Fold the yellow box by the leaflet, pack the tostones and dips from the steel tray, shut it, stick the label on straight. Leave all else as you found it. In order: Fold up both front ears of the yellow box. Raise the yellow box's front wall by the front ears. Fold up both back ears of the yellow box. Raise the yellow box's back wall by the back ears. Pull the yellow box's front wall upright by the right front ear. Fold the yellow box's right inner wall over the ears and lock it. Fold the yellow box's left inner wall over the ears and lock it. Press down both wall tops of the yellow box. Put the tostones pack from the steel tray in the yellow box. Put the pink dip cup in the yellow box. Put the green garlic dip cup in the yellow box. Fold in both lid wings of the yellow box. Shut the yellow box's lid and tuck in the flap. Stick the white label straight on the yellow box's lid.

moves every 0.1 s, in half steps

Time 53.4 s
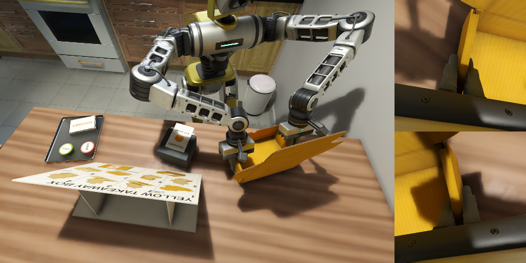C558 R540660309511593464404500471009e466590346 L595657326511592463404500472010e631578397

L500524500
L500526500503502500508
L500524500
hold
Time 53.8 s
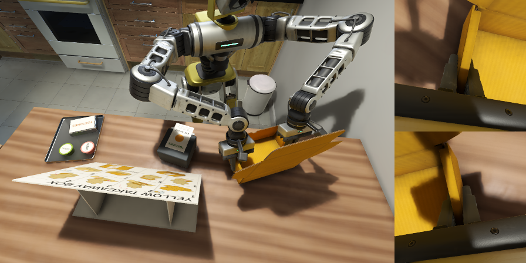C558 R540660309511593464404500471009e466590346 L595660326511593464404500473010e631579396

hold
hold
R499502510501500501515 L500502500501500501514
R497490514501502501500 L500490500
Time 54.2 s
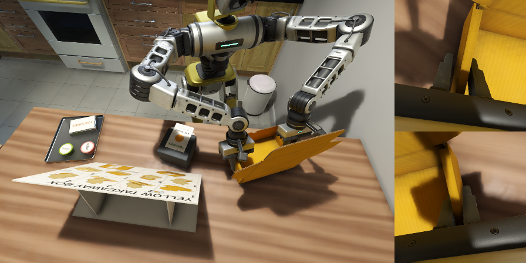C558 R540660309511593464404500471018e466590346 L595661327510593465404500473024e631579396

R497456511500502500500 L500452497
R500424506 L501424501
R496420504 L504420507
R487436505 L509436511
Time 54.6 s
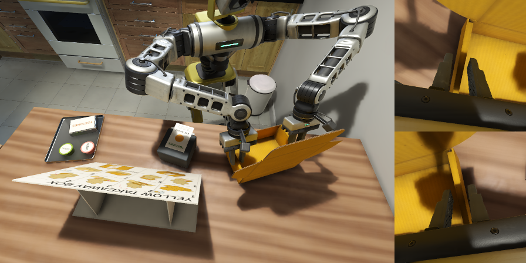C558 R539647311511593464404500472024e464585348 L595647327510593464404500472024e633574400

R480472506 L510472513
R480506506 L512506514e507494513
R489522503 L507522510
R497520500 L503520503
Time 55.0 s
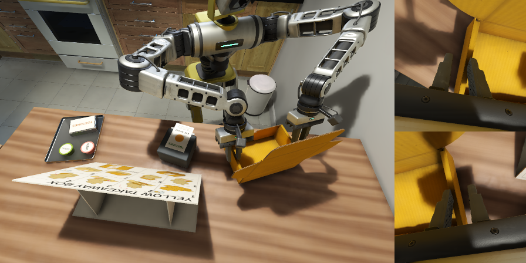C558 R535645312511593464404500472024e460584349 L597645330510593464404500473024e634572403

R500522500 L501522501
R500526500 L501526501
L501528501
R499526499 L501528501504500498500
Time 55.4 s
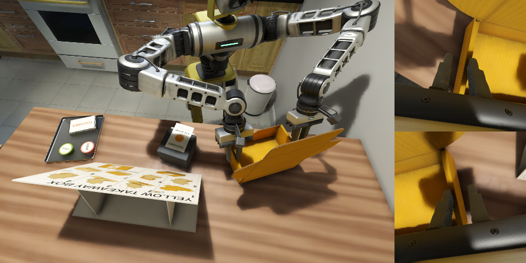C558 R536645312512592463404501472024e460584349 L597645329510592462404499473024e635573403

hold
hold
hold
R487486505502504504500 L509484503504508498500
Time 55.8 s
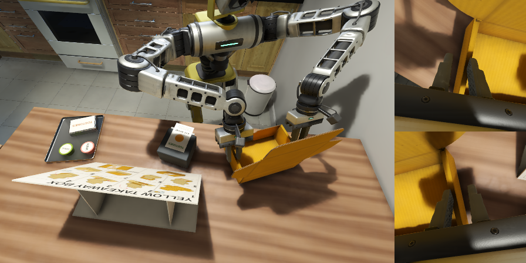C558 R536645312512592463404501472024e460584349 L597645329510592462404499473024e635573403

R471452511502508504500e479468516 L514446505501518499505
R437442523496516502500e451464528 L520426505493540502500
R405460536492524503503 L526436514487560505507
R389480538492528503500 L533450512485568505500
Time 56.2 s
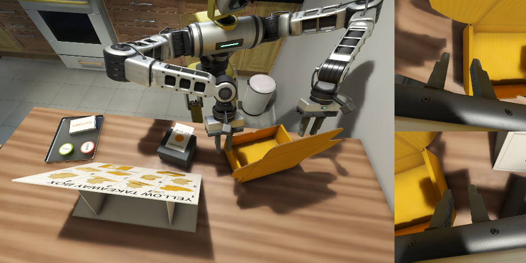C558 R523636317506591460401499483025e450579354 L601633331497591458400497500033e642573414

R386484538494526503508 L533456512483570503503
R383484538494524503500 L533456515483570503500
R382486537494522503506 L534454516485570505504
R382486534496520502500 L536456518485572505500
